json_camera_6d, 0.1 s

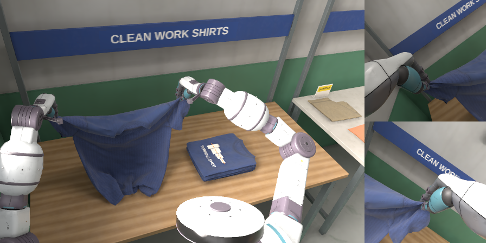R -4 -119 1474, -29 45 85, -42 -86 31, 0, tips 22 52 154, 34 66 156, 6 62 154. L -546 -27 1286, -13 42 90, 9 91 -41, 0, tips 21 -49 154, 30 -64 155, 6 -63 155. Base. Camera 1262, 8 -78 -62
{"right": {"position": [-0.004, -0.119, 1.474], "rotation": [-0.861, 0.261, -0.437, -0.416, -0.856, 0.308], "gripper": 0.000, "thumb": [0.022, 0.052, 0.154], "index": [0.034, 0.066, 0.156], "middle": [0.006, 0.062, 0.154]}, "left": {"position": [-0.546, -0.027, 1.286], "rotation": [0.987, -0.031, 0.160, 0.094, 0.909, -0.406], "gripper": 0.000, "thumb": [0.021, -0.049, 0.154], "index": [0.030, -0.064, 0.155], "middle": [0.006, -0.063, 0.155]}, "base": [0.000, 0.000, 0.000]}

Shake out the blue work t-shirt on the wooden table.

{"right": {"position": [0.005, -0.148, 1.436], "rotation": [-0.861, 0.263, -0.435, -0.391, -0.889, 0.237], "gripper": 0.000, "thumb": [0.025, 0.085, 0.139], "index": [0.028, 0.043, 0.145], "middle": [0.007, 0.054, 0.149]}, "left": {"position": [-0.540, -0.056, 1.246], "rotation": [0.987, -0.032, 0.160, 0.084, 0.939, -0.332], "gripper": 0.000, "thumb": [0.025, -0.081, 0.139], "index": [0.028, -0.042, 0.145], "middle": [0.007, -0.052, 0.149]}, "base": [0.000, 0.000, 0.000]}
